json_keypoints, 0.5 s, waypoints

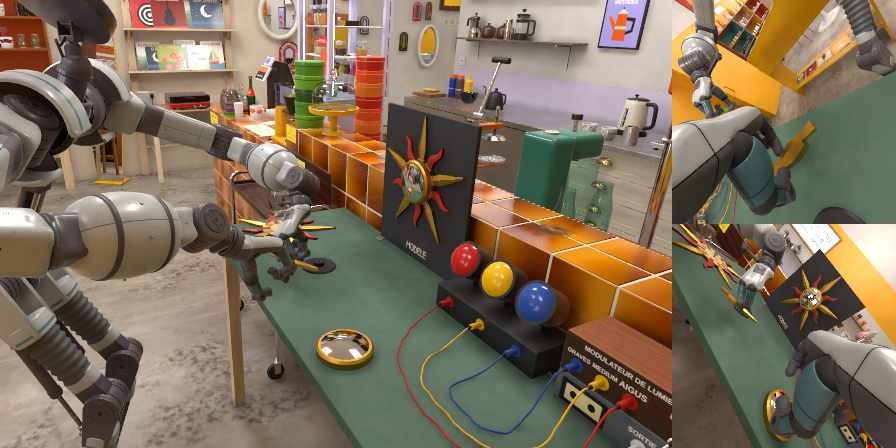R 580 -313 148, 37 -7 -93, 68 70 22, 21, tips 24 29 133, 25 87 136, 9 54 93. L 639 -15 56, 29 -30 -91, 60 80 -7, 10, tips 24 -36 133, 26 -78 135, 9 -55 81. Base. Camera 572 -1304 707, 12 92 -38, 99 -12 2
{"right": {"points": [536.0, -304.8, 259.0, 565.9, -327.4, 143.1, 594.1, -298.7, 152.1], "thumb": [24.5, 29.0, 133.2], "index": [25.4, 87.0, 135.6], "middle": [8.8, 54.1, 92.9]}, "left": {"points": [603.7, 21.7, 165.3, 647.6, -2.9, 55.4, 629.5, -26.8, 57.6], "thumb": [24.0, -36.0, 132.8], "index": [26.2, -77.9, 134.9], "middle": [8.9, -55.0, 81.0]}, "base": [0.0, 0.0, 0.000]}

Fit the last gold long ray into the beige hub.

{"right": {"points": [535.9, -304.5, 258.5, 565.6, -327.4, 142.6, 594.0, -298.4, 151.6], "thumb": [24.6, 29.0, 133.2], "middle": [8.8, 54.1, 93.0]}, "left": {"points": [591.9, 111.2, 170.6, 640.4, 100.7, 60.9, 635.3, 81.4, 62.3], "thumb": [24.0, -39.9, 130.8], "index": [27.2, -72.8, 132.9], "middle": [8.9, -56.0, 80.0]}, "base": [0.1, 0.0, 0.000]}
